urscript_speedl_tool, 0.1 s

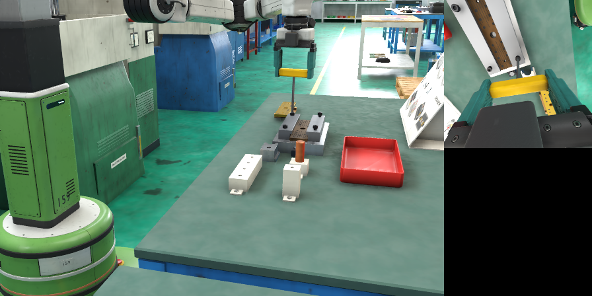R 201 221 1345, 0 100 0, -91 0 42, 83. Base. Camera 398, 0 31 95, 100 1 0

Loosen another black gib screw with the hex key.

speedl(in_tool([0.000, 0.000, 0.000, 0.01, 0.01, -1.94]), a=5)
rq_move(56)
set_base([0.000, 0.000, 0.00])
